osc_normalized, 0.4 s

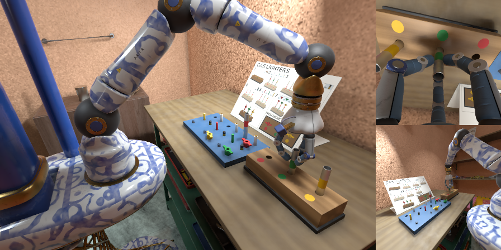R 525 -247 115, 1 -2 -100, 33 94 -1, 17, tips 0 -16 145, 15 9 146, -15 8 146. Base. Camera 102 -544 456, 33 83 -45, 92 -40 -6

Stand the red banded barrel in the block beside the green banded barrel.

[0.028, 0.115, 0.410, 0.000, 0.000, 0.000, 0.66, 0.000, -0.026, 0.008, 0.012, 0.007, 0.006, -0.012, 0.013, 0.006, 0.000, 0.000, 0.000]
